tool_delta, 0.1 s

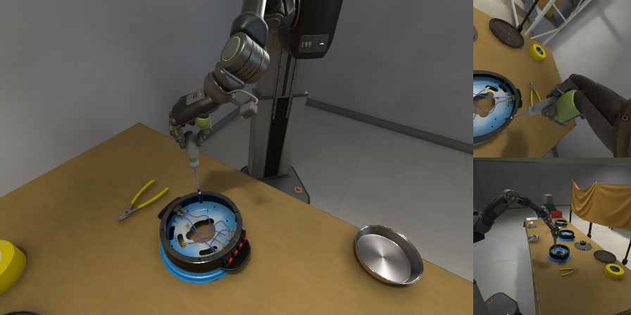R -99 315 414, -6 99 13, -99 -4 -11, 18, tips 18 32 113, 25 65 113, 9 66 114, -12 41 61, -26 46 51. Camera 579, 1 66 75, 100 -2 0

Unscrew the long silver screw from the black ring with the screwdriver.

R499499501505498538485t505539479i498481494m497481492r500500500l500500500
